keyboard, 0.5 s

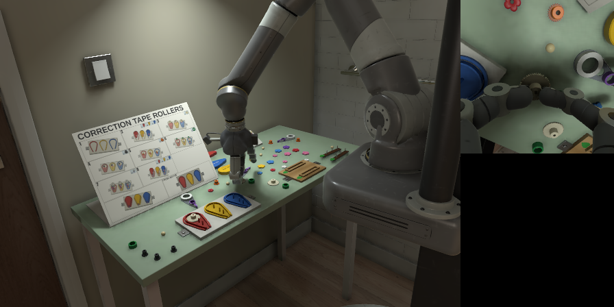R -7 532 1046, 2 100 9, 19 -9 98, 6, tips 0 -18 158, 30 110 168, 0 12 160, -30 113 167. Base. Camera 569, -3 39 92, 100 7 0

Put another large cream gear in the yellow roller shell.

> a48 r16 s82 q10 x6 index 0 -5 2 ring 0 -3 2
